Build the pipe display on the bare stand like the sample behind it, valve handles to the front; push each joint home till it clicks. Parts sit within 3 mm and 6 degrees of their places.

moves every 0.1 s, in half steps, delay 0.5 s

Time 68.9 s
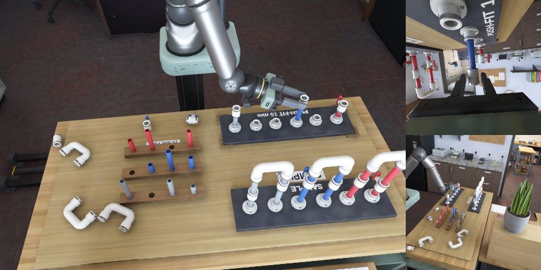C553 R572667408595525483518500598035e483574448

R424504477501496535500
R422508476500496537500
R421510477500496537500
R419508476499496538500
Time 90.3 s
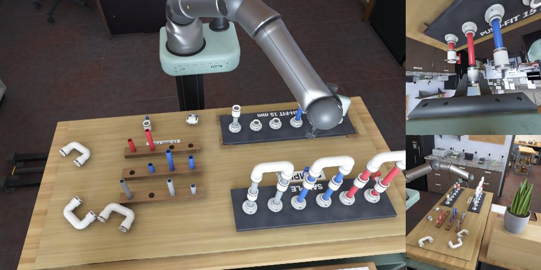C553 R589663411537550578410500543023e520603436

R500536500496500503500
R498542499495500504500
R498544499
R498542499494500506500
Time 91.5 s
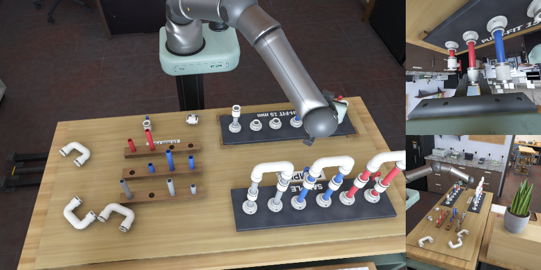C553 R588669410538549579410501543023e521607434

hold
hold
hold
R496494498
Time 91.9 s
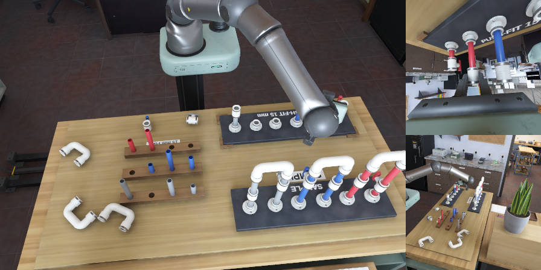C553 R589669410537549579410500543023e521606435

R496484495
R489472487
R476462478496498498500
R455462466489494496495
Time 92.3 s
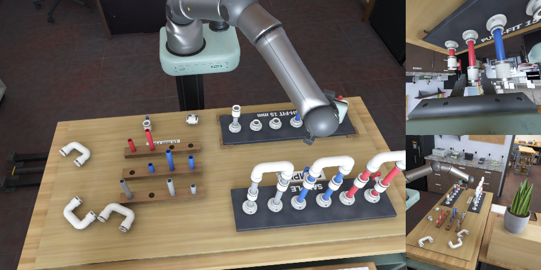C553 R589668410537549579410500543035e521606435

R431470460481490492500
R415486456477488492500
R404498454474484490500
R400504454472482489500
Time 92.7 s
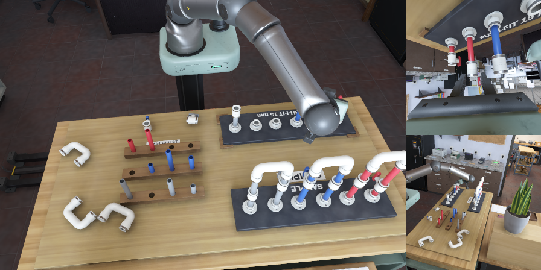C553 R586662407537550579409501542035e519604435

R395504454471482491500
R395506454473482492500
R396506452473480492500
R396506452472480494500
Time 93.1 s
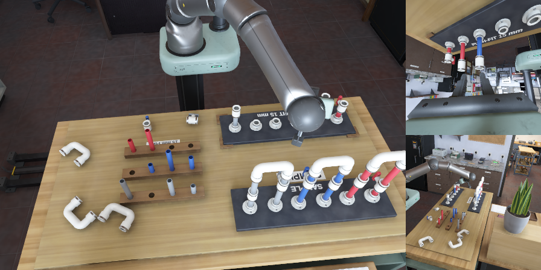C553 R568659398534560572406513532030e511598434

R396504452472480494500e469482503
R398504453473478495500e470486502
R396504452474478497500
R396504452474476497500
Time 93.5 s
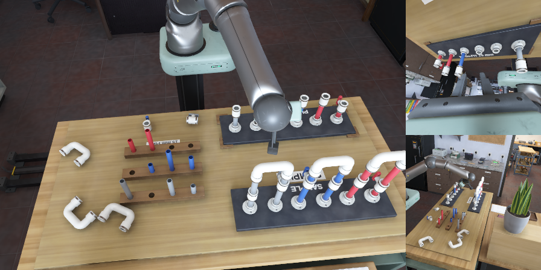C553 R545660388529573562404525515030e501592435

R396504452474476497500
R396504452474476497500
R396504452473476499500
R397504451475474500500
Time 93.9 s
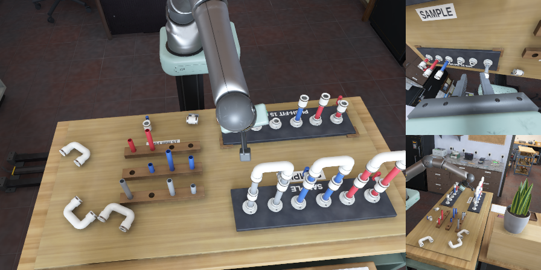C553 R522661378523583550405530494030e493589435

R397502451477474501500
R396502452476474503500
R396502452476474503500
R397502451477474504500
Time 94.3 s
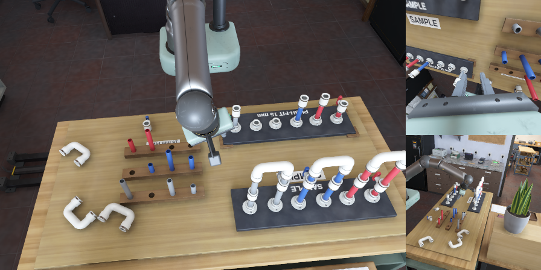C553 R499661368517592536409528471030e485588435

R397504451479474505500
R398504453478474506500
R400504454478474506500
R415506460481478506500
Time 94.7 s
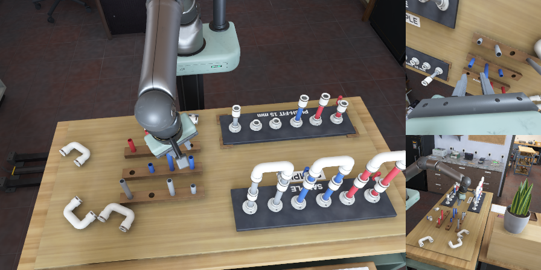C553 R475662358510597522417520449030e476589433

R435514469486484504500
R459514480491490504500
R479514488495494502500
R496510495497498501500
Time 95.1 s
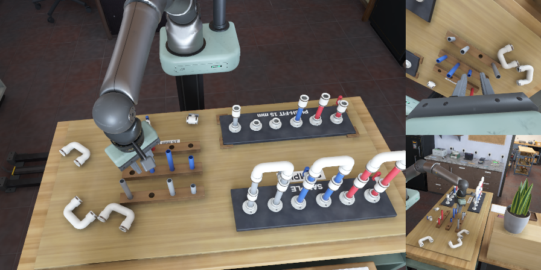C553 R453662347503600508428507431030e467593431

hold
hold
hold
R500500500
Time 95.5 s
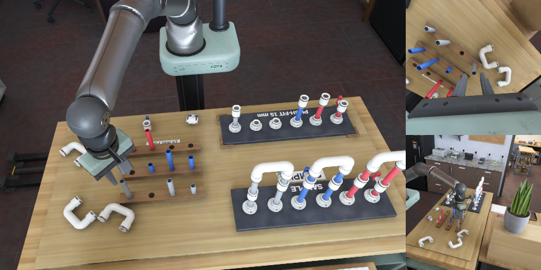C553 R442665343500600500435500424030e462596430

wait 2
R500508500
R502520501
R502534501
R502540501
R500532500
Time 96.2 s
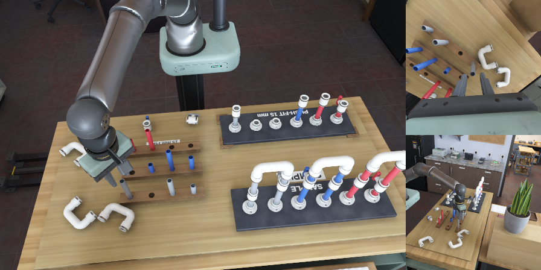C553 R442666342500600500435500424030e462596430

R502522501
R500510500
hold
R500500500501498498470
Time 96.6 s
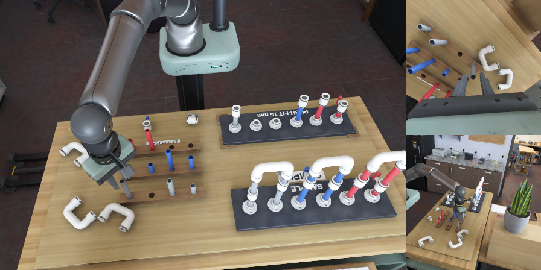C553 R443672343500600500435500424030e462597429

hold
R500500500500500500500
hold
hold
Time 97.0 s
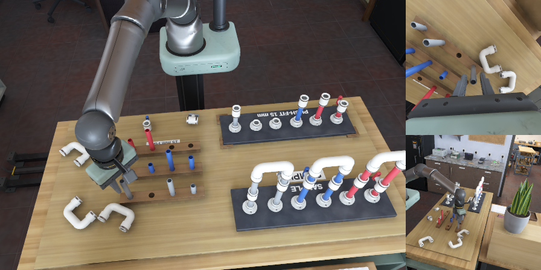C553 R443675343500600500435500424030e462597429

hold
R500488500
R500472500
R502446501
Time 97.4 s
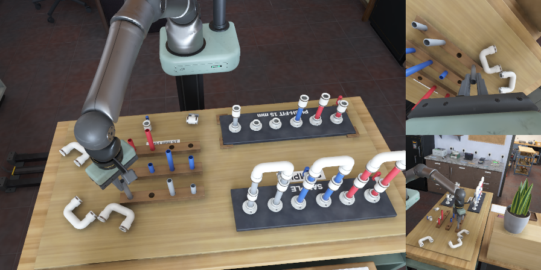C553 R443675343500600500435500424013e462598429

R505424503
R515406510
R526402519
R542410528
R557430538
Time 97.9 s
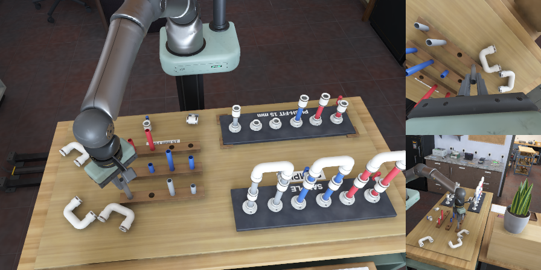C553 R443671343500600500435500424013e462596430

R570454547
R579474555e544438556
R588488560
R593496563
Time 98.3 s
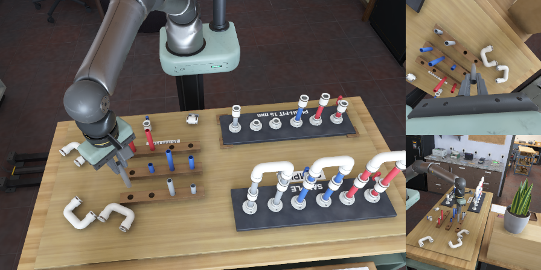C553 R447651346500600500435500424013e465587435

R592500564
R593500563
R593500563
R593500563
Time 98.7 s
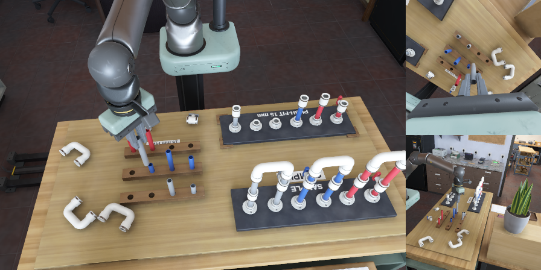C553 R463642356500600500435500424013e474574448

R592500562
R592500562
R593500563
R592498564
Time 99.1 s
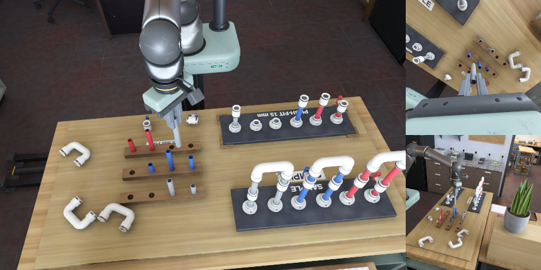C553 R484642370500600500435500424013e482565460

R592500562
R590508561
R581524556
R572542548
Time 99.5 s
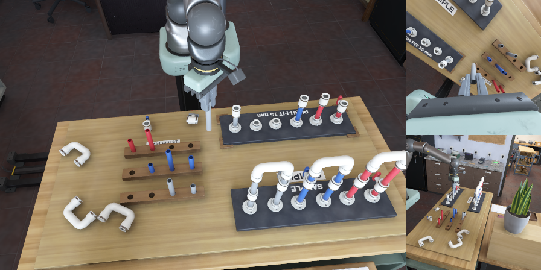C553 R505642383500600500435500424013e487560470

R559562537
R545576529
R530570521
R518556512
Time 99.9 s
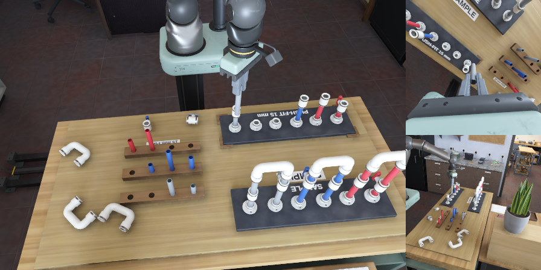C553 R525643397500600500435500424013e491558476

R509538505
R502522501
hold
hold
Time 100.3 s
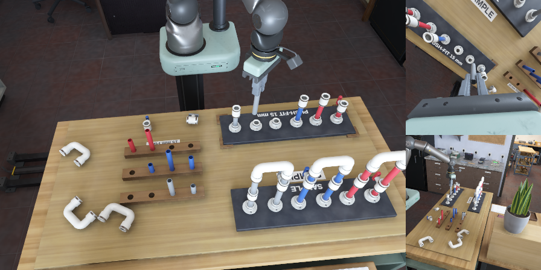C553 R537657404500600500435500424013e495560474

hold
hold
hold
R500506500
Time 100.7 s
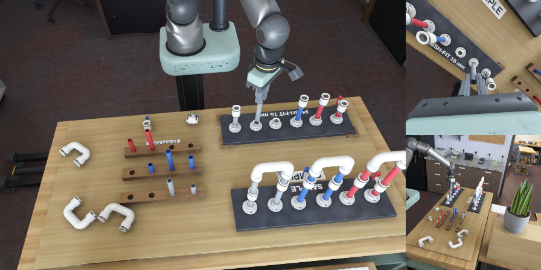C553 R538664405500600500435500424013e496561472

R501512498
R501516498
R500520500
R499528502
R500534500
R500532500
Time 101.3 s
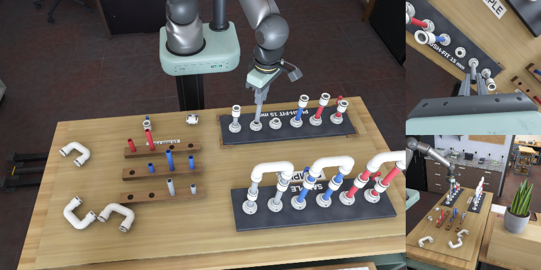C553 R538666405500600500435500424013e497561471

R500534500
R500536500500500500500
R500536500
R500536500
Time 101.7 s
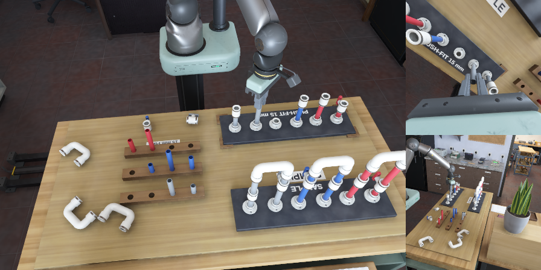C553 R538671405500600500435500424013e498563469

hold
R500532500
R500514500
R500498500
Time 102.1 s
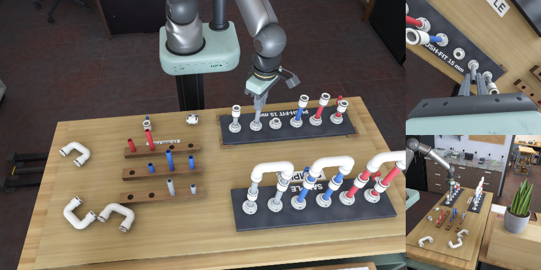C553 R538671405501600499435500424013e498562469

R500494500
hold
hold
R500494500502500501512
hold
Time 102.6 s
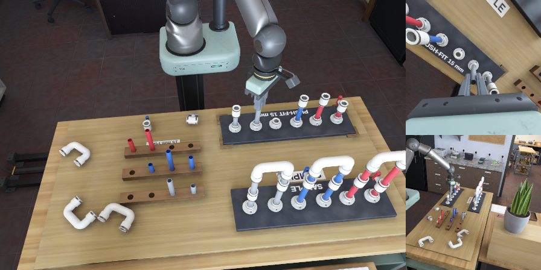C553 R538671405501600499435500424013e497563470

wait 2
R500494500
R500482500
R495464502501498503500
R484444505499496506500
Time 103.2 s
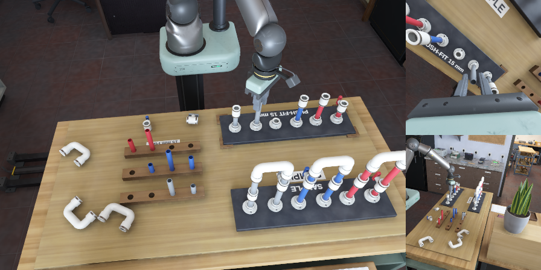C553 R538670405501600500435500424025e497562470

R466436509499490511529
R442442514500484516500
R419462519500482521500
R400482525501478523500
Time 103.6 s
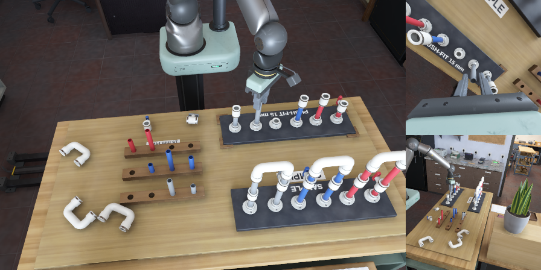C553 R538667405500600500435500424025e496561471

R394504526502476526500
R401526523503476527500
R413548521503476527500
R424568518504476525500
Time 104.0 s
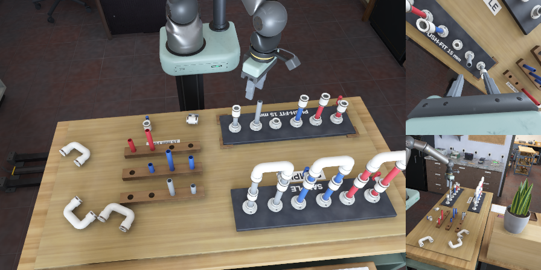C553 R529655408491600499443494418054e492557480

R432584515506478526500
R439590512506480526500
R449584511505482523500
R458572509504484518500
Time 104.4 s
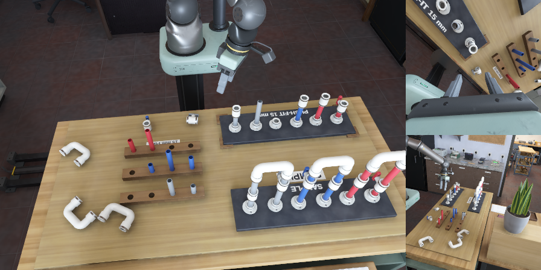C553 R507657413473596497460486409054e488555485

R473552503503490511500
R484532500502496505500
R493516501
hold
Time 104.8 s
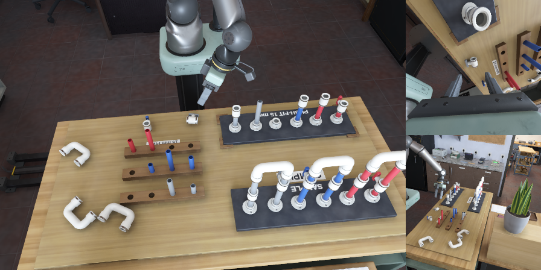C553 R492675417455589496478485404054e492559475

hold
hold
hold
hold
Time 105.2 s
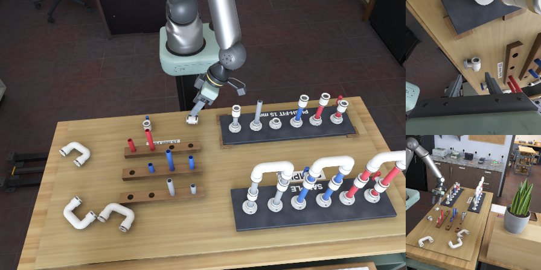C553 R487685418449586495486486402054e495562469

R496510498
R495522497
R493534496e520516477
R491540495e522520473
R493534496
R495522497
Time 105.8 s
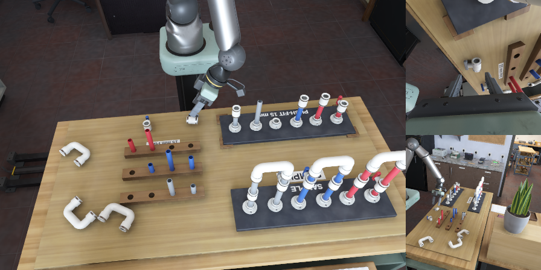C553 R487686418449586495486485402054e496562469

R498510499500498500500
hold
R500500500
R500500500500500500460
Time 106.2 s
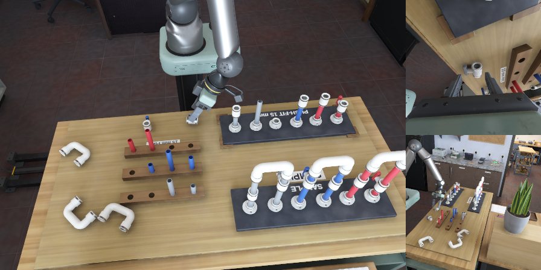C553 R485693417449586495486486402054e499566464

R500500500500500500460
R500500500500500500460
R500500500500500500490
R500500500500500500490
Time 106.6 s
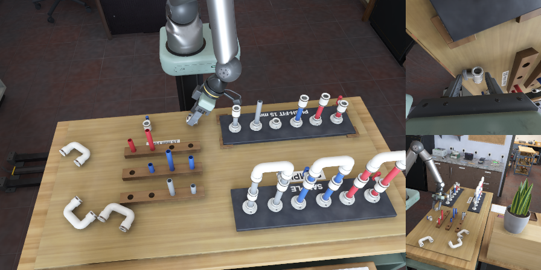C553 R484695417449586494486486402054e500567463

R500500500500500500490
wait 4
R500490500
R503478499501500498500
R507462499502500492500
R513452498503498486500
R522450498505496478500
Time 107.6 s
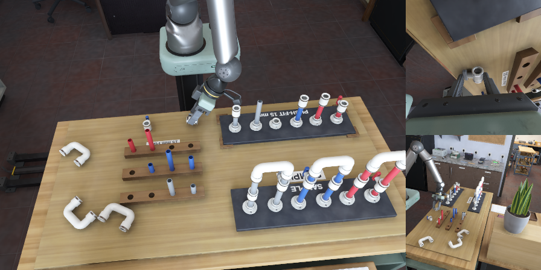C553 R484695417449586494487486402045e500567463

R530452496508494473500
R532454495508494468500
R534454496509494464500
R537456495509492464500
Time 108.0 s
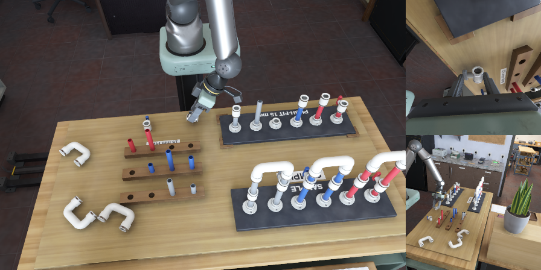C553 R486689416452588495486487402045e495562469

R537456495507492463500
R537454495506492464500
R536454497506492464500
R537454495507492463500
